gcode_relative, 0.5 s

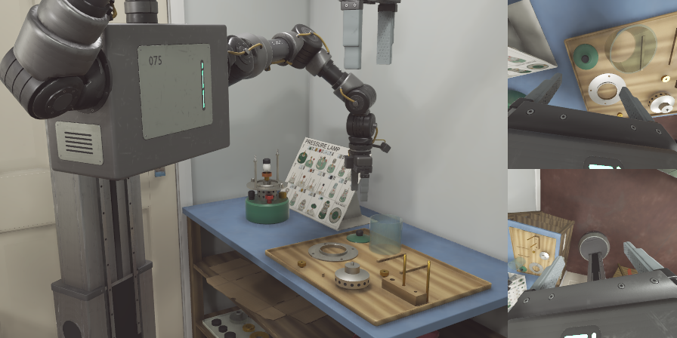R 555 -102 606, 0 0 -100, 0 -100 0, 110. L 231 720 167, -1 1 -100, 58 -82 -1, 106. Base. Camera 832 -853 639, -51 83 -23, 85 52 -2

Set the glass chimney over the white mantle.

T2 G91 G1 X79.5 Y-17.5 Z-32.9 A-0.1 B0.1 C0.5 S106.4
